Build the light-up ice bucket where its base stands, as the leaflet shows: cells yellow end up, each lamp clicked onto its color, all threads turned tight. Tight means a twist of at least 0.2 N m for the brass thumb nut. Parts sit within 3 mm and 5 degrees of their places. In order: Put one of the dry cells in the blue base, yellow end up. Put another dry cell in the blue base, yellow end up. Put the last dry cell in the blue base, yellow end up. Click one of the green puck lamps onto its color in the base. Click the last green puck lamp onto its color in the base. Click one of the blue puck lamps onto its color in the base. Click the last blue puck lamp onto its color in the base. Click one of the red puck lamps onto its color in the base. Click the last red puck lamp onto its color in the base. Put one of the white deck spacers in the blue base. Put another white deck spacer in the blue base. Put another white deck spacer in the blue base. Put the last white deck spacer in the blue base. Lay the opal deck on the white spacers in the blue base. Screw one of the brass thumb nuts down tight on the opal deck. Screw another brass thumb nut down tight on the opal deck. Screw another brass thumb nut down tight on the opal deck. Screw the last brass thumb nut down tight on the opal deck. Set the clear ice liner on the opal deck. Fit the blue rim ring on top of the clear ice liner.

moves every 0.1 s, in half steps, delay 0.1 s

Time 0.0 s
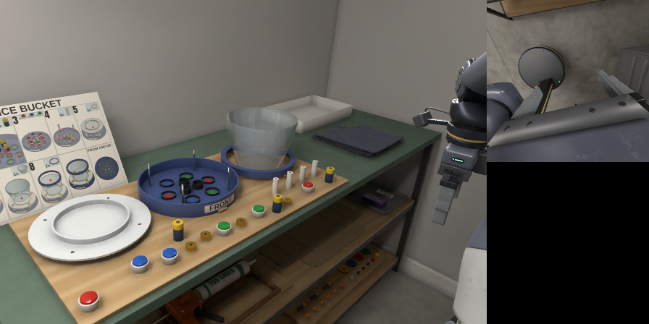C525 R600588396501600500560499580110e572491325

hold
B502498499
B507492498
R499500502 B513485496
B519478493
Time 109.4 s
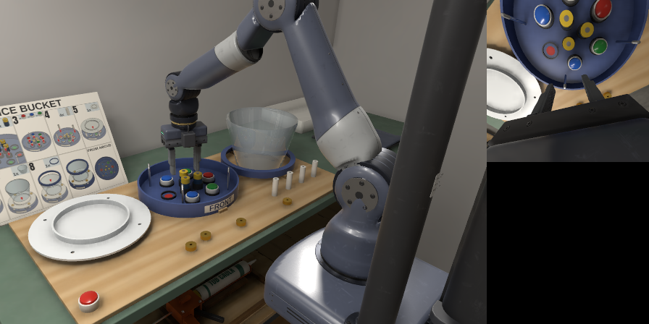C525 R466615472500600501589500545055e521504432

R466510397497490500500
R464510396499490502500
R466510397500490500500
R467508399500490500500
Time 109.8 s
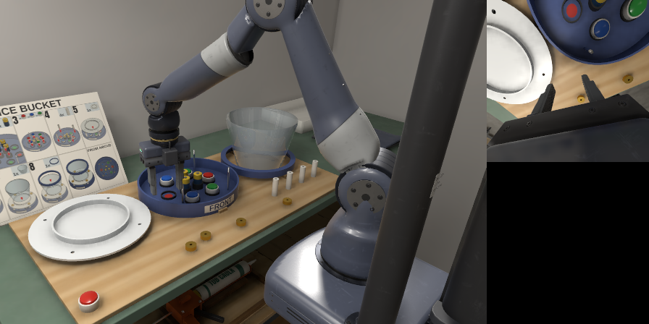C525 R458617450500600500586500552055e517503422

R466508397499490502500
R466508397499490502500
R466510397497488500500
R467510399498488499500
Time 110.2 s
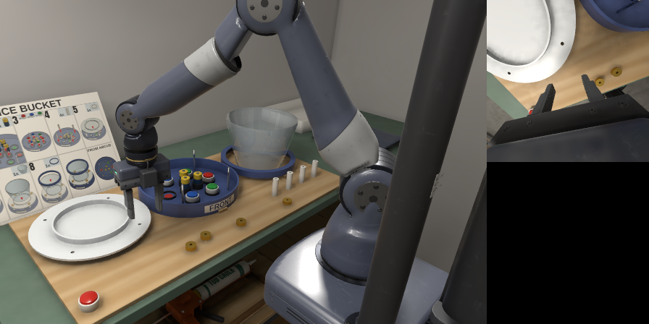C525 R450619427499600501581500558055e513504412

R467510399500490500500
R466508397499490502500
R466510400499490502500
R466512400499490502500
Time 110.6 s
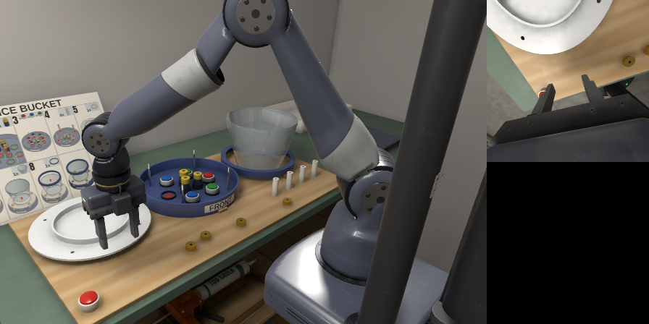C525 R441622401500600500576500565055e505509399

R470520411499492502500
R477528429497492500500
R486530456
R495526484
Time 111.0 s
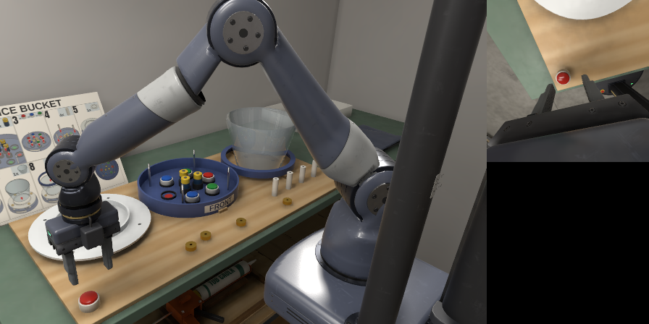C525 R435626384500600500572500570055e501514392

R500514497
hold
hold
hold
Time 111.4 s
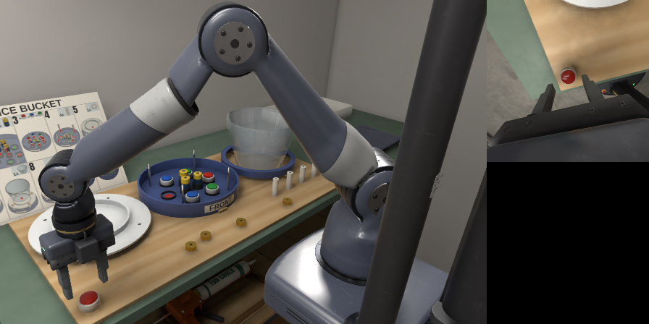C525 R434630382500600499571501570055e498516391

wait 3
R502510501502500501500
R502522501
R503534500
R504538501501500498500
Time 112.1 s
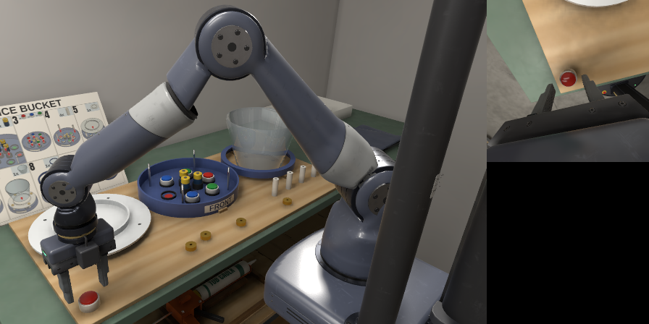C525 R434634382499600500571501570055e497517391

R503532502
R502518501
R502508501
hold
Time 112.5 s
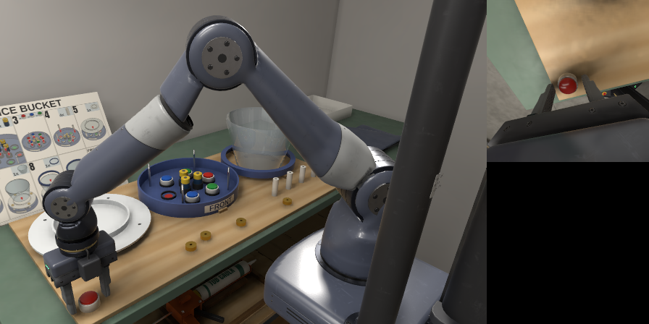C525 R434640382500600501571500570055e494521390

hold
R501498498499500502460
R501498498499500502460
R502498501500500500460
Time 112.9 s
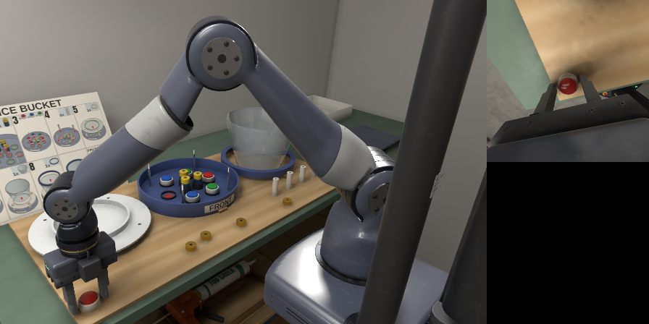C525 R434640382499600500571500570040e494521390

R502498501500500500460
hold
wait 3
R504484505
R506472515500498500500
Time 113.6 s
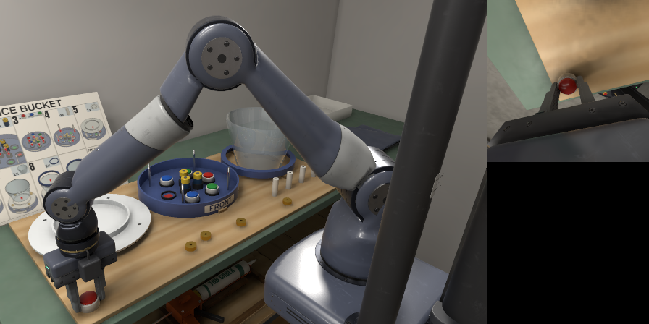C525 R434640382499600500571500570036e494521390

R511468544500494500500
R515472575500490500500
R518476595500488500500
R521482600501488498500
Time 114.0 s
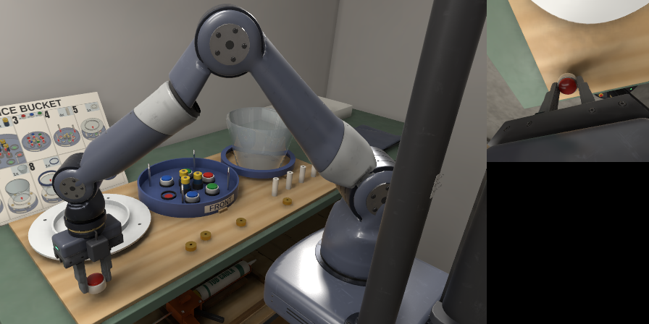C525 R436633394499600500567501574036e499515399

R521484600503488500500
R520484602502486501500
R521486600500486500500
R522484603500488500500
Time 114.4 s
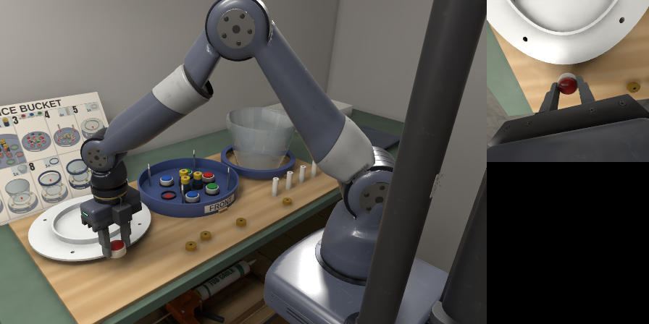C525 R440630414499600500560500580036e502513407

R522484603500488500500
R522484603501488498500
R521484600503488500500
R520484599502488501500
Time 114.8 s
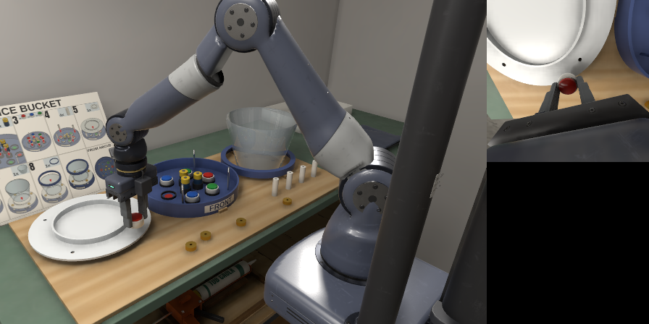C525 R444627437500600500553500585036e505511418

R521484600500488500500
R521486600500486500500
R521484600502486501500
R521486600503488500500
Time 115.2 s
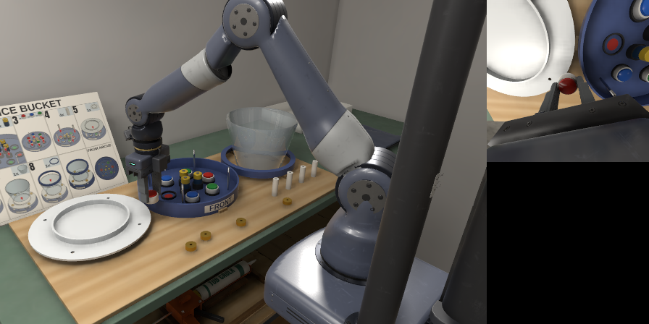C525 R449624459500600500544500590036e508512429

R519500596501488498500
R518518588500490500500
R514540567502492501500
R509556537
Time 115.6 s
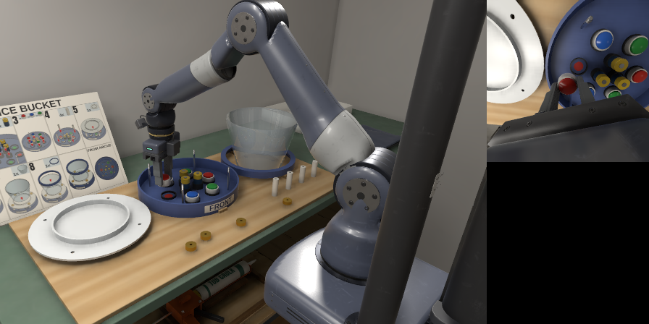C525 R453626482500600500535500594036e509519441

R505550516
R502530504
R501514498500498500500
hold
